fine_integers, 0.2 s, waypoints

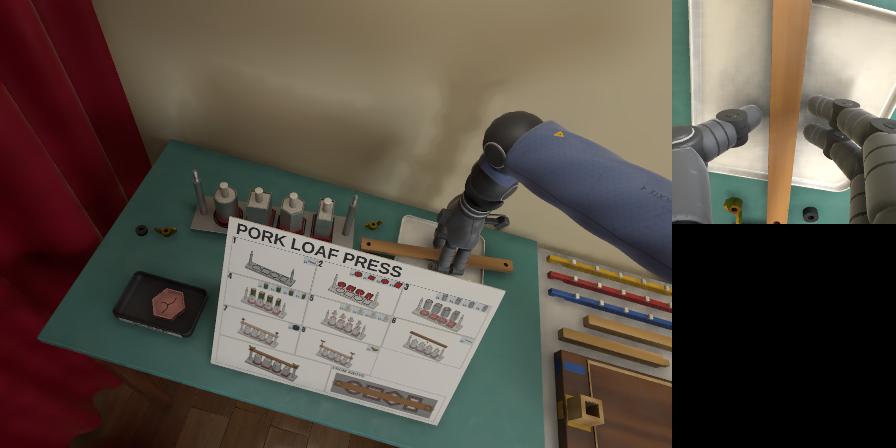R 773 -448 847, 0 0 -100, -100 -6 0, 42, tips 0 -33 176, 15 31 178, -15 31 178. Base. Camera 284 -190 1608, 56 -2 -83, 16 -98 13
77316,-44793,84726,-22883,21460,-2,4176,0,-3292,17649,1517,3127,17803,-1517,3141,17817,0,0,0

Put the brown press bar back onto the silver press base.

77271,-44740,84737,-23009,21410,-4,3711,0,-2892,17649,1517,2727,17803,-1517,2741,17817,-5,-2,-5
